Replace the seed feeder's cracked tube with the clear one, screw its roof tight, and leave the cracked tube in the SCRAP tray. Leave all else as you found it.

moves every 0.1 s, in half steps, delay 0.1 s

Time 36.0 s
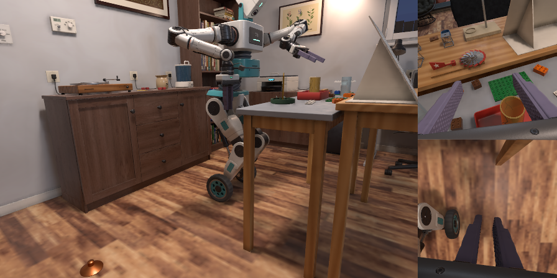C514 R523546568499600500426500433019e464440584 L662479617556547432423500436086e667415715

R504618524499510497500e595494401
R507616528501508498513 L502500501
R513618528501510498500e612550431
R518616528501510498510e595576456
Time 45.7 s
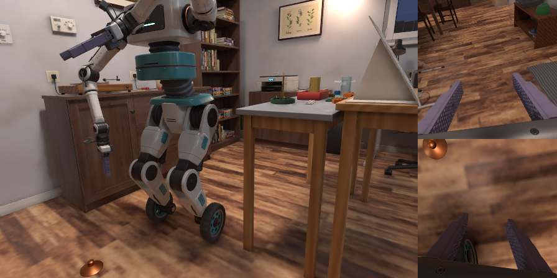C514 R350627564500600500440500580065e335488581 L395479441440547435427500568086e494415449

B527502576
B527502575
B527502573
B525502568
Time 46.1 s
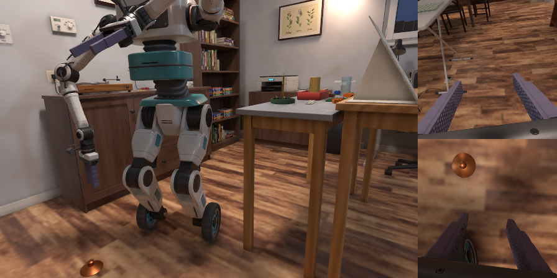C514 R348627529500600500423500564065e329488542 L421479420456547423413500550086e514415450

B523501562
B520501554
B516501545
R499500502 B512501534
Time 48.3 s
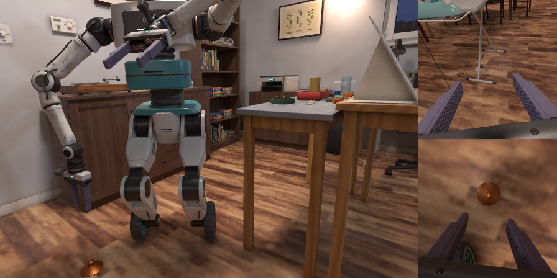C514 R353640498500600500411500546065e333502506 L447492407473547416405500530086e532429455

R500542500e502542501 L500542500e500542500
R498538499e497538501 L500538500e500540500
R500538500e497538501 L500540500e500540500
R500540500e500540500 L500540500e500540500
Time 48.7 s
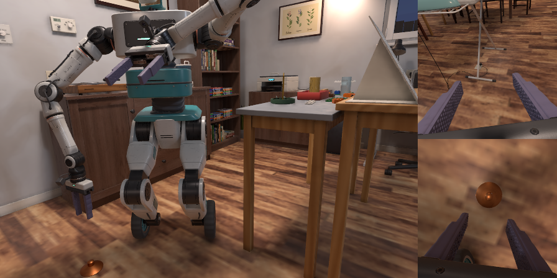C514 R353650498500600500411500546065e333511507 L447502406473547416405500530086e532438455

R500540500e500540500 L500540500e500540500
R500540500e500540500 L500542500e500540500
R500540500e500540500 L500540500e500540500
R500538500e498538499 L500538500e502538501
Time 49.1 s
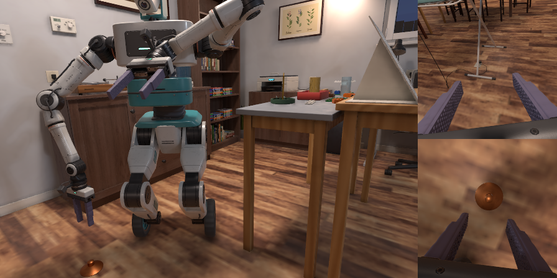C514 R353659498500600500411500546065e333520507 L447511406473547416405500530086e532447455

R500540500e500540500 L500540500e500540500
R498540499e500540500 L500540500e500540500
R500542500e500540500 L500542500e500540500
R500542500e500542500 L500542500e500542500
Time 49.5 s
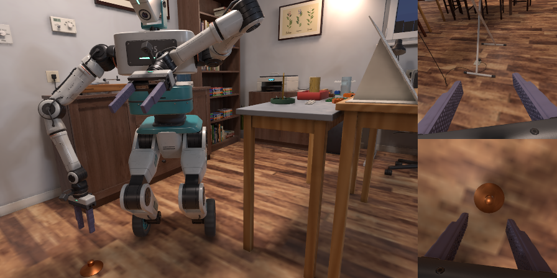C514 R353668498500600500411500546065e333529506 L447520406473547416405500530086e532456455

R500540500e497540501 L500540500e502540501
R500538500e497540501 L500538500e502540501
R500540500e500540500 L500540500e500540500
R500540500e500540500 L500540500e500540500
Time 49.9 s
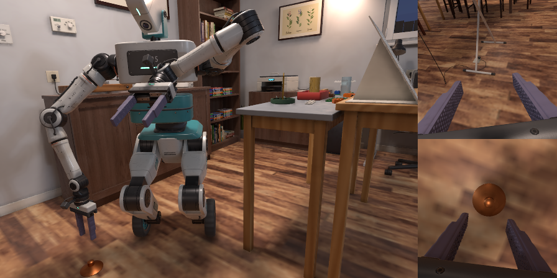C514 R353677498500600500411500546065e333538507 L447529406473547416405500530086e532465455

R500542500e502542501 L500542500e500542500
R500540500e500540500 L500540500e500540500
R502538501e498538499 L500538500e500538500
R500540500e498540499 L500540500e500540500
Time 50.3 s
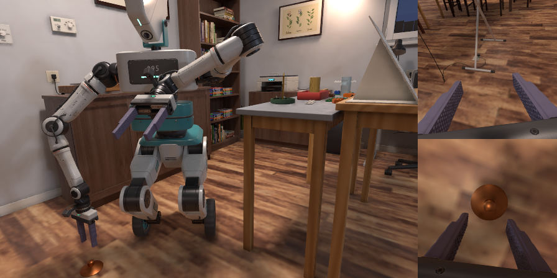C514 R353686498500600500411500546065e333547507 L447538406473547416405500530086e532474455

R500544500e500542500 L500544500e500542500
R500542500e500542500 L500542500e500542500
R500534500e495536502 L500534500e502538501
R498526499e490530502 L500526500e503532504
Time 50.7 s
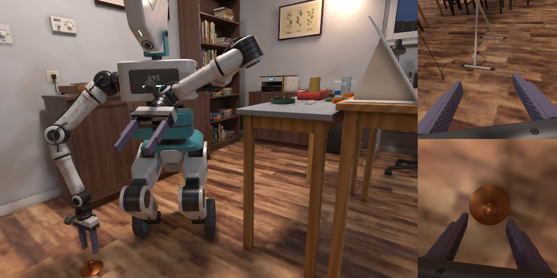C514 R353695498500600500411500546065e333556507 L447547406473547416405500530086e532483455

R500520500e493522501 L500518500e501522503
R501512498e498512499 L500510500
hold
hold
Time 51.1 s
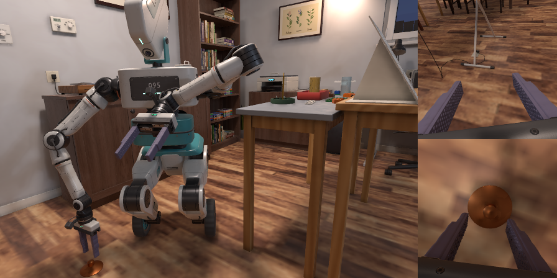C514 R353698498500600499411500546065e332559507 L447550406473547416405500530086e532486455

hold
hold
R496520500500500500486
R492538498502500501478
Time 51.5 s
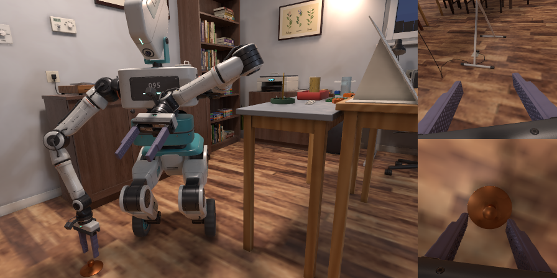C514 R352700498500600500411500546065e333560506 L447550406473547416405500530086e532486455

R494544499
R495542496500500500474
R497536501
R500528500
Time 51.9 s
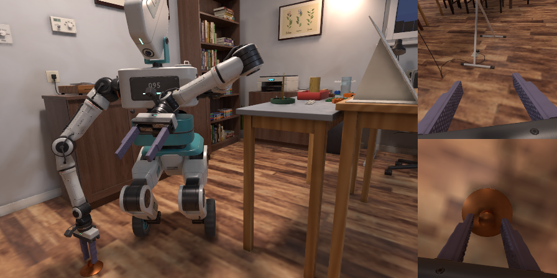C514 R351709497500600500411500546039e342567504 L447550406473547416405500530086e532486455

R500518500
R501512498
hold
hold
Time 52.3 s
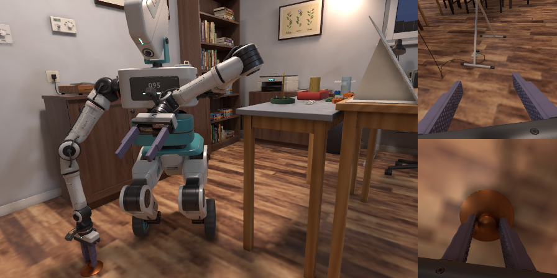C514 R351712497500600500411500546039e347570503 L447550406473547416405500530086e532486455

hold
R500500500500500500480
hold
hold
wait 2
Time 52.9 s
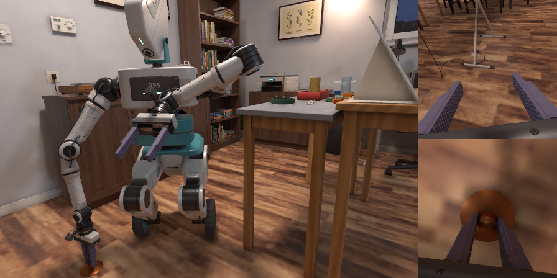C514 R351712497500600500411500546029e347570503 L447550406473547416405500530086e532486455

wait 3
R500498500 L500498500
R500492500e504492497 L500492500e500492500
R499484502e505484498 L500484500e500482500
R500476500e503476499 L500476500e498476499
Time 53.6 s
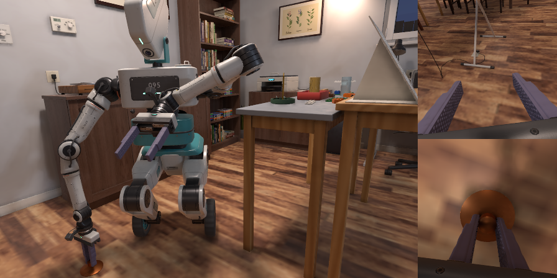C514 R351711497500600500411500546029e347568503 L447549406473547416405500530086e532484455

R500468500e500468500 L500470500e500468500
R498458499e496460500 L500460500e500460500
R498452499e489452504 L500454500e502456501
R500450500e485452504 L500450500e501454503
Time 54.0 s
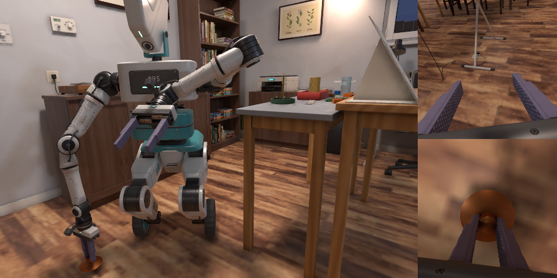C514 R351703497500600500411500546029e346559503 L447541406473547416405500530086e532476456

R502452501e488454503 L500454500e501456503
R500458500e495458502 L500460500e500460500
R502460501e500460500 L500462500e500462500
R500460500e500460500 L500460500e500460500
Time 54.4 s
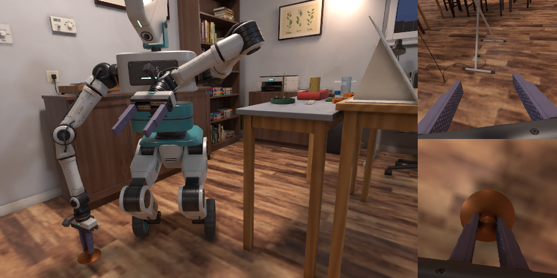C514 R351692497500600500411500546029e344549503 L447531406473547416405500530086e532466456

R500462500e503462499 L500462500e500462500
R500464500e504464500 L500464500e500462500
R500460500e500462500 L500462500e500462500
R502460501e500460500 L500460500e500460500
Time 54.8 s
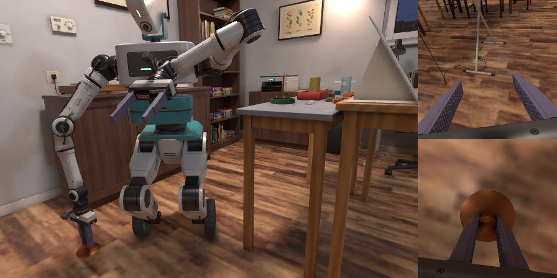C514 R351684497500600500411500546029e344541503 L447522406473547416405500530086e532457456

R500460500e499460502 L500458500e500460500
R500460500e500460500 L500460500e500460500
R500460500e503460499 L500462500e500462500
R500460500e503460499 L500460500e500460500
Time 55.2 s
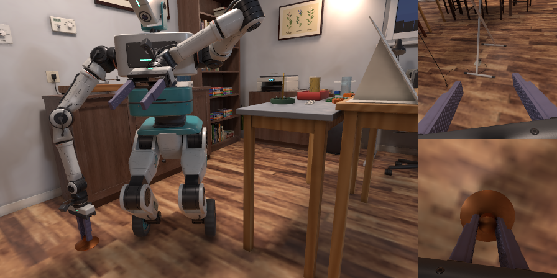C514 R351675497500600500411500546029e344532503 L447513406473547416405500530086e532449456

R500458500e497458501 L500458500e500458500
R500460500e497460501 L500460500e500460500
R500462500e503462499 L500464500e500462500
R500460500e503460499 L500462500e500460500
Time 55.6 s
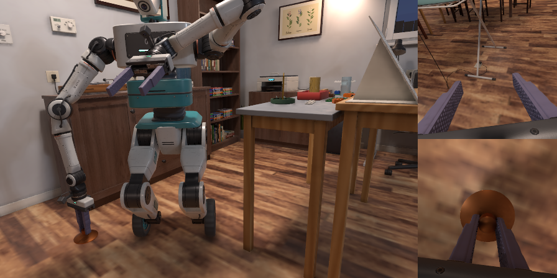C514 R351666497500600500411500546029e344523503 L447504406473547416405500530086e532440456

R500460500e503460499 L500460500e500460500
R500460500e502460501 L500460500e500460500
R500458500e500458500 L500458500e500458500
R500458500e500458500 L500458500e500458500
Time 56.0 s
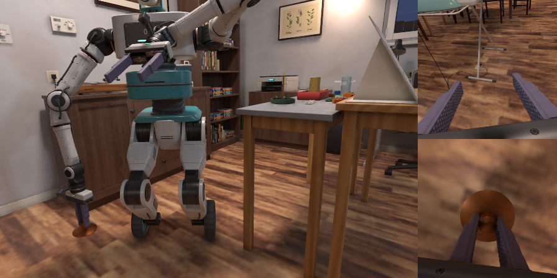C514 R351657497500600500411500546029e345514503 L447495406473547416405500530086e532430456

R500458500e498458499 L500458500e500458500
R500458500e498460499 L500460500e500460500
R500460500e500460500 L500460500e500460500
R500462500e503462499 L500462500e500462500
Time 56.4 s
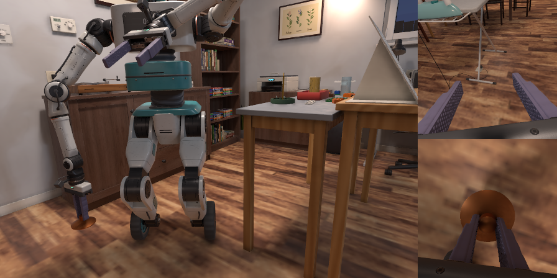C514 R351648497500600500411500546029e344505503 L447486406473547416405500530086e532421456

R500468500e510466498 L500468500e499464497
R501474498e518472495 L500476500e497470496
R500482500e513482495 L500484500e499482497
Re505492498 L500492500
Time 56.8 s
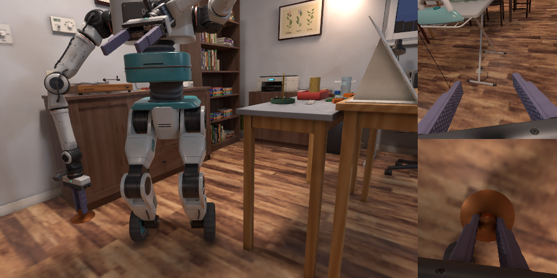C514 R351641497500600500411500546029e347499503 L447480406473547416405500530086e532415455

hold
hold
hold
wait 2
B498500495
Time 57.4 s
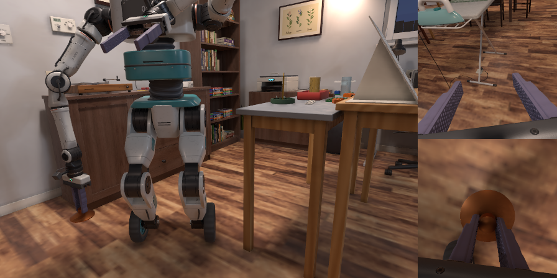C514 R351641497500600500411500546029e347498503 L447479406473547416405500530086e532415455

B493500485
B487500471
R499500502 B481501458
L497498501 B477501447
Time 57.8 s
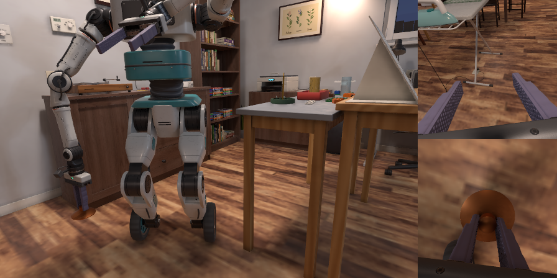C514 R349641507500600500414500552029e345498516 L439479410468547418407500536086e525415454

B473502438
B470502432
R499498502 L499500502 B468502429
B468502428
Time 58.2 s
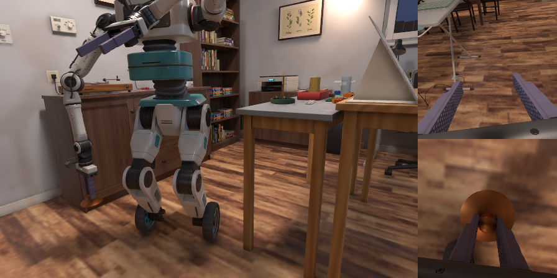C514 R346641539500600500426500567029e344498550 L415479427453547425415500553086e507415452

B469502429
B472502433
B475502440
B478501450
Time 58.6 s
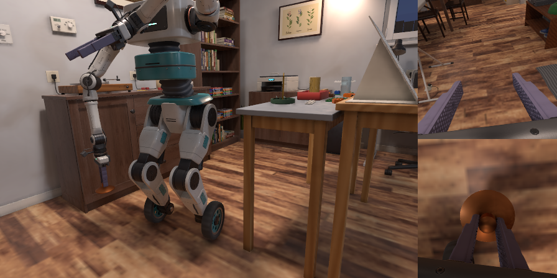C514 R350641574500600500442500581029e350498584 L393479449438547437429500570086e490415454

L503500499 B483500462
R501500498 B489500474
B495500487
R499498497 L502500496 B496500497
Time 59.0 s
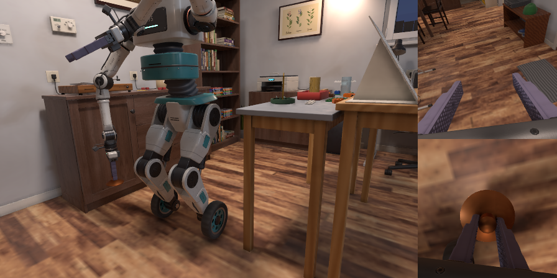C514 R355641590500600500451500587029e355498597 L385479462432547444437500577086e483415456

B490500501
B480500501
B470500501
R500500500 B461500500
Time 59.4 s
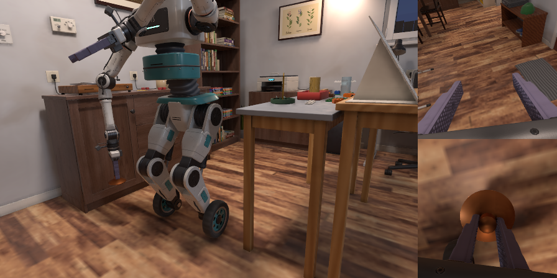C514 R358641595500600500451500587029e359498603 L389479466432547444437500577086e488415462

B454500500
B447500500
B442500501
B438500501
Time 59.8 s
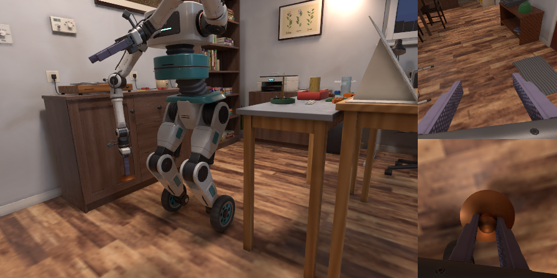C514 R371641612500600500451500587029e372498622 L401479484432547444437500577086e502415481

B435500500
B433500500
B432500501
B433500501
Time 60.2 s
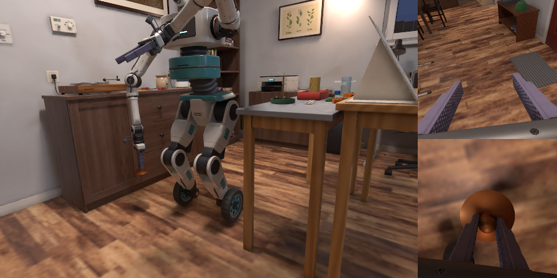C514 R388641636500600500451500587029e389498646 L418479507432547444436500577086e519415505

B436500500
B440500500
B445500500
B451500501
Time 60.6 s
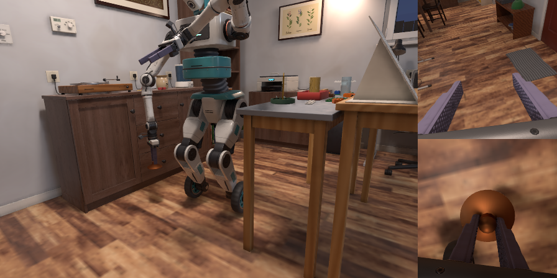C514 R404641658500600500450500587029e405498668 L435479530432547444436500577086e535415527

B458500501
B467500500
B475500500
B484500500
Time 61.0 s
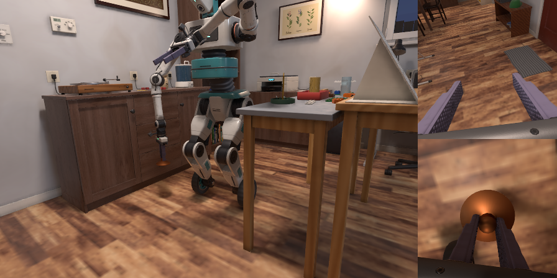C514 R414641672500600500450500587029e414498680 L445479544432547444436500577086e544415540

hold
B499500503
B501500508
B500500515
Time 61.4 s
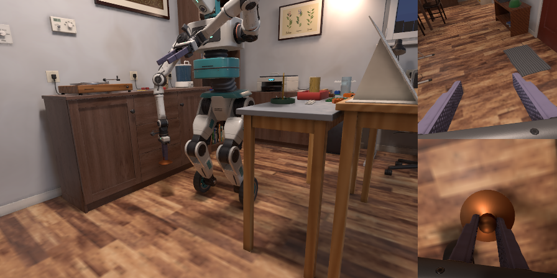C514 R415641674500600500450500587029e415498680 L447479546432547443436500577086e546415542

B500500521
R501500498 B499500527
L503500499 B499500533
B500500539
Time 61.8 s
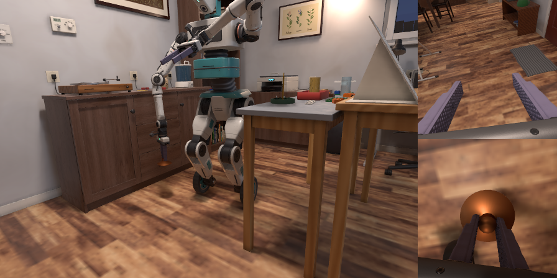C514 R415641666500600500444500583029e413498672 L456479541436547439430500572086e556415544

B500500544
B500500550
B500500555
R499498497 B500500559
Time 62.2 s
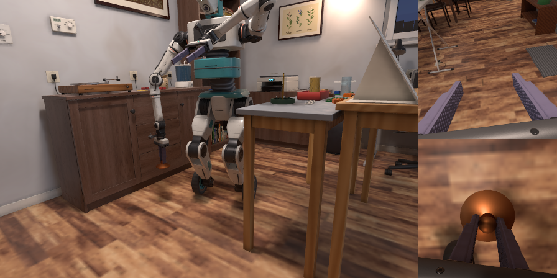C514 R415641651500600500433500574029e413498656 L473479534446547430421500561086e573415551

B500500563
R500500500 B500500568
B500500571
L503500499 B500500574
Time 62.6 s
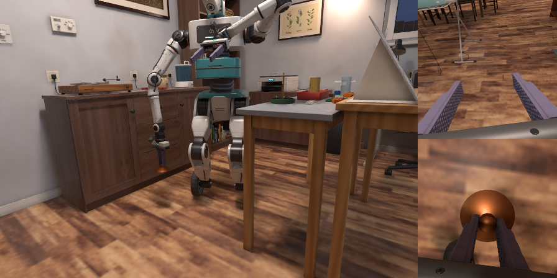C514 R418641631500600500419500559029e416498634 L500479527461547421410500544086e594415565

B500500577
B500500580
B500500581
B500500582
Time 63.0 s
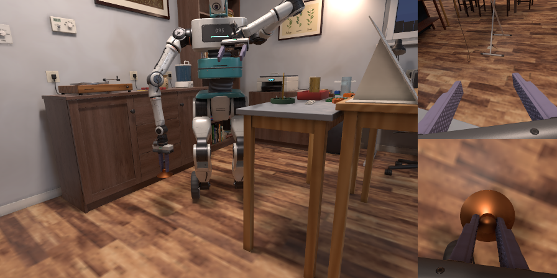C514 R428641608500600500407500538029e425498610 L532479526481547414402500521086e615415586

R501500498 B500500583
B500500584
B500500583
B500500582
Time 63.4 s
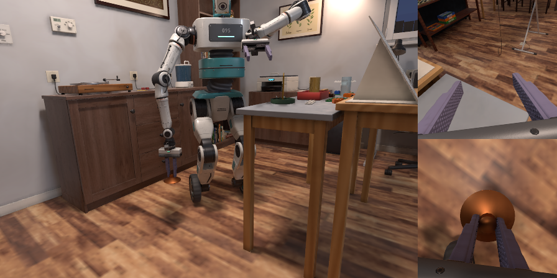C514 R445641586500600500401500513029e441498587 L566479534504547412400500496086e630415613

B500500582
B500500580
B500500578
B500500575
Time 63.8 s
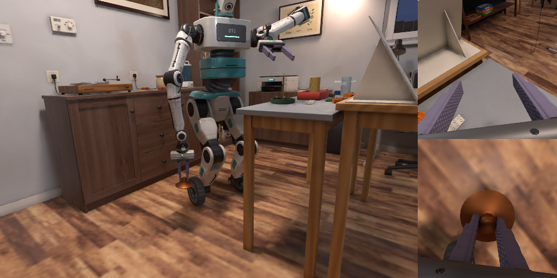C514 R465641570500600500401500488029e461498571 L595479550525547415404500471086e638415642

B500500573
B500500569
B500500565
R498500499 L498500499 B500500561
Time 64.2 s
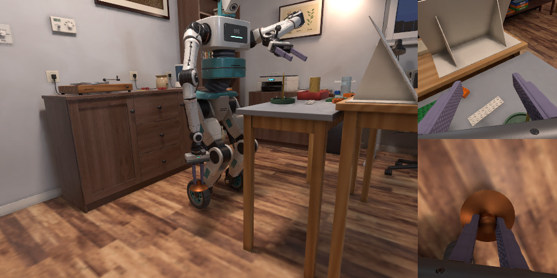C514 R486641560500600500406500466029e482498560 L617479569543547423413500451086e639415668

B500500557
B500500552
B500500547
R500500500 B500500541
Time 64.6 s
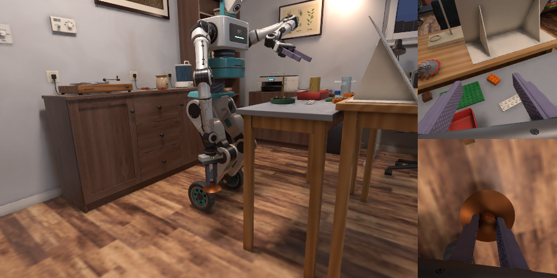C514 R503641556500600500413500451029e498498556 L631479588556547432423500437086e636415688

B500500536
B500500530
B500500524
L499500497 B500500517
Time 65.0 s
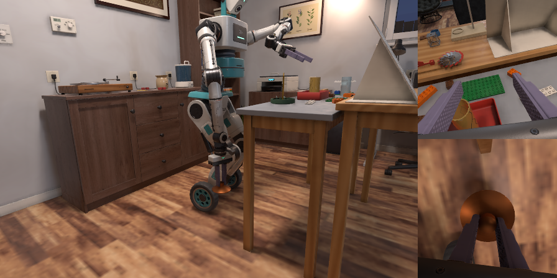C514 R514641555500600500419500442029e508498554 L638479600563547438430500429086e633415699

R498500499 B500500511
B500500505
hold
hold
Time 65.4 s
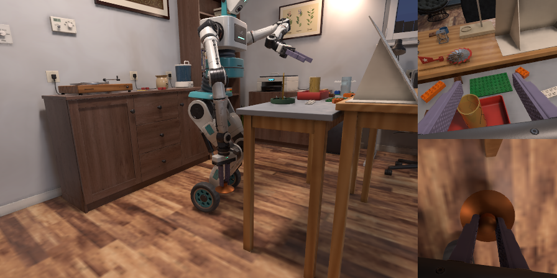C514 R517641555500600500420500439029e510498554 L640479603565547440432500427086e632415701

R496474498 L518510513500496500500
R495446497 L540522528500494500500
R499416493 L559534543500490500500
R499396493 L572542554502488501500
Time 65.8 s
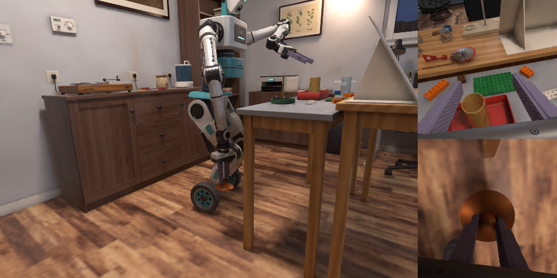C514 R516633555500600500420499440029e501490543 L645482607567547442434500425086e633418706

R495384491 L583548559502486501500
R493380492 L586550562499484502500
R492380489 L588550563499484502500e501544555
R488380488 L588550563500484500500e499546555
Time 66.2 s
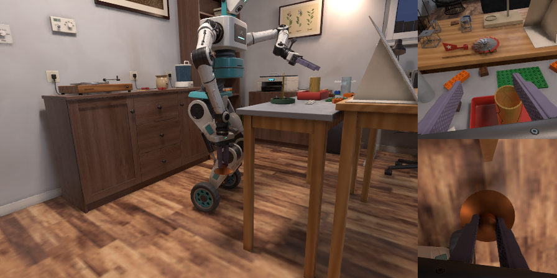C514 R515607552500600499420500440029e489469531 L664493620572548450443499418086e634426719

R485382484 L588550563501484498500
R485384480 L588548563500484500500e493546539
R482384476 L587548565500484500500e494546537
R481384474 L585548564500484500500e495532524
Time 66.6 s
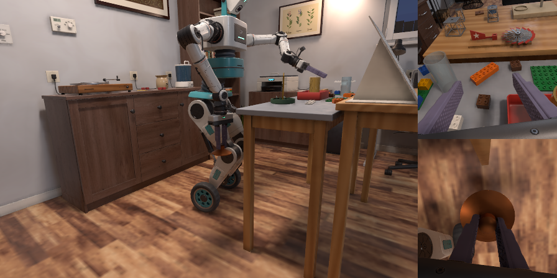C514 R513581548500600500420500440029e474448528 L683504634578548459454500411086e632436728

R482386472500500500500 L579544557501486498500e497524512
R482386472 L571542551501488498500e498524504
R480384471e420430553 L554530541498490499500e502514501
R480386471e425442562 L536520528498492499500e501510498
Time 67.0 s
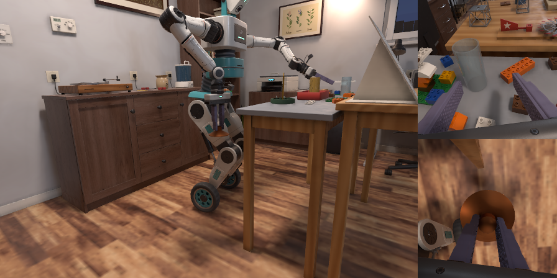C514 R509554542500600499420500439029e456430538 L700514646582547467463500407086e632440729

R483386470e437448563 L517510515500496500500
R487388472e450458560
R496392476502498501500e461472550
R507398477502496501500e475486535
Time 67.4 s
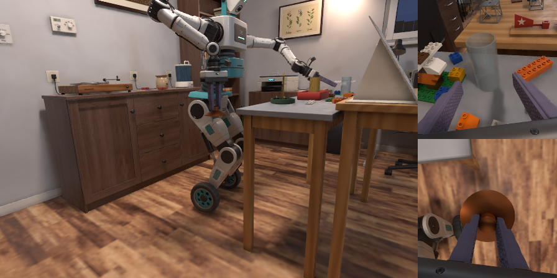C514 R506529535500600499421500439029e443421551 L704516649583547469465500406086e632441729

R521408479502494501500e489498515
R534416483500492500500e502508496
R552424487500488500500e517520473
R566432491503486499500
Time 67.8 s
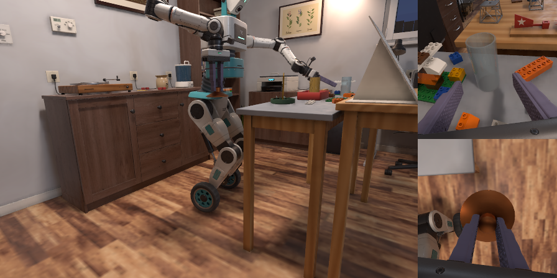C514 R511509531499600499424499435029e443422551 L704516649583547469465500406086e632441729

R578440494503484499500
R589448498501482498500
R604456500500480500500
R614462502500478500500
